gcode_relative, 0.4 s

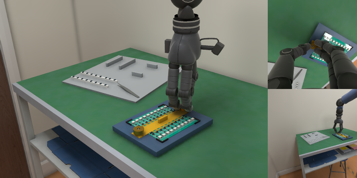R 840 -250 824, 0 0 -100, -83 -56 0, 10, tips 0 -16 176, 15 16 178, -15 16 179. Camera 390 -819 1189, 43 80 -41, 87 -50 -5

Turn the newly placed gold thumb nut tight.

G91 G1 X0.5 Y-1.8 Z-0.4 A0.1 B-0.2 C-27.3 S0.0
M100 (thumb) 0.0 1.5 -0.6
M100 (index) 0.0 -1.7 -1.0
M100 (middle) 0.0 -1.8 -1.3
